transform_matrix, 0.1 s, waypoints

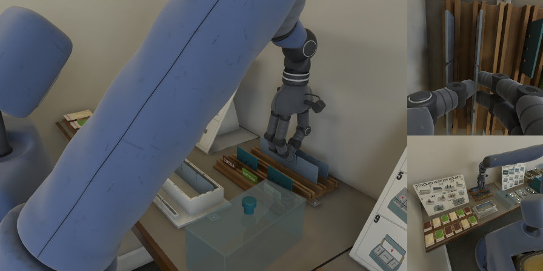R 653 174 59, -1 0 -100, -95 -32 1, 0, tips 0 -10 176, 15 10 178, -15 10 178. Base. Camera 234 -607 518, 22 87 -44, 97 -25 -1
matrix: 0.322 -0.947 -0.013 0.653 -0.947 -0.322 0.003 0.174 -0.007 0.011 -1.000 0.059; gripper: 0.000; thumb: 0.000 -0.010 0.176; index: 0.015 0.010 0.178; middle: -0.015 0.010 0.178
base: 0.000 0.000 0.000

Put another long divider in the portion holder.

matrix: 0.322 -0.947 -0.012 0.637 -0.947 -0.322 0.003 0.173 -0.007 0.010 -1.000 0.104; thumb: 0.000 0.003 0.170; index: 0.015 0.000 0.173; middle: -0.015 0.000 0.173
